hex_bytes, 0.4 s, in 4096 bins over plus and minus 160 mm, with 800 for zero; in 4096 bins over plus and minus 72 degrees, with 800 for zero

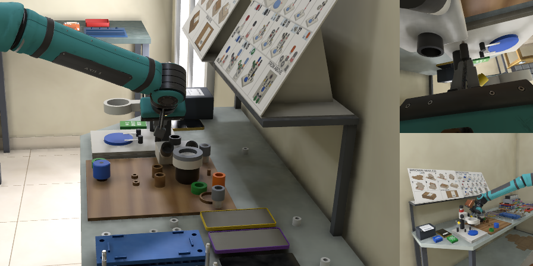R -89 547 1507, -13 71 70, -98 1 -20, 5. Camera 637, 1 35 94, 100 -4 0

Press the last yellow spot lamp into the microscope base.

88A80287E8027FE7EBFEE
